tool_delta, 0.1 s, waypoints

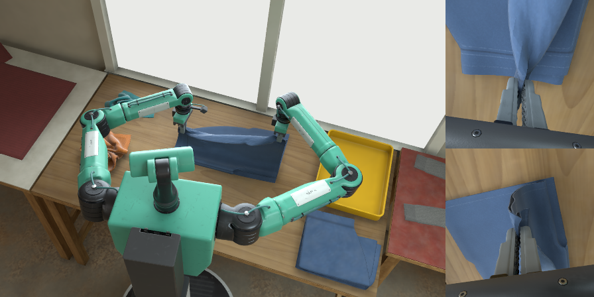R 287 1585 1217, -2 100 -6, -33 -6 -94, 4. L -122 1679 1327, -3 100 -8, -33 -9 -94, 6. Base. Camera 1780, 3 81 59, 100 -3 0

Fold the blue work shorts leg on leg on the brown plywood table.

R499478516506501500496 L499494505495499500501 B501500500
